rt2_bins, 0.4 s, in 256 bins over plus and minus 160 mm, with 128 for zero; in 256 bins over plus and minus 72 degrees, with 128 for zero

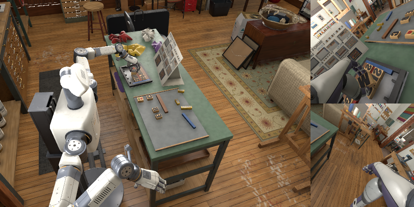R 402 -381 270, 0 0 -100, 100 0 0, 96, tips 15 -12 123, 21 106 124, 4 106 125, -13 107 122, -28 104 102. L 339 717 85, 11 -2 -99, -98 18 -11, 37, tips 15 -20 124, 24 -72 125, 6 -72 125, -10 -42 56, -22 -42 51. Base. Camera 363 -862 1249, 7 71 -70, 100 -7 3

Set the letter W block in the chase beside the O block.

0 128 128 128 128 128 128 0 128 128 128 128 128 128 128 128 128 128 128 128 128 128 128 111 170 120 128 126 171 196 128 128 128 128 128 128 128 128 128 128 128 128 128 128 128 128 128 128
